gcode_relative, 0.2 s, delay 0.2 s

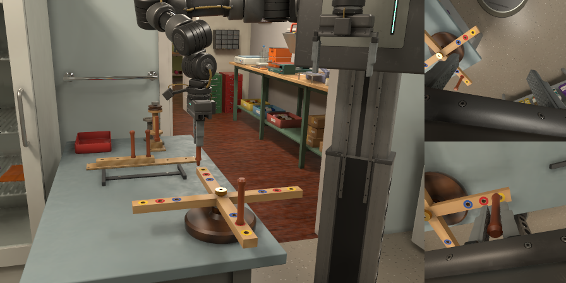R 350 -367 997, 0 0 -100, -71 -70 0, 18. L 317 -1 1215, 0 0 -100, 0 100 0, 110. Base. Camera 1265 197 1300, -84 -48 -27, -50 87 1

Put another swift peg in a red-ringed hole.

T1 G91 G1 X4.2 Y54.1 Z7.0 A0.0 B0.0 C0.0 S0.0
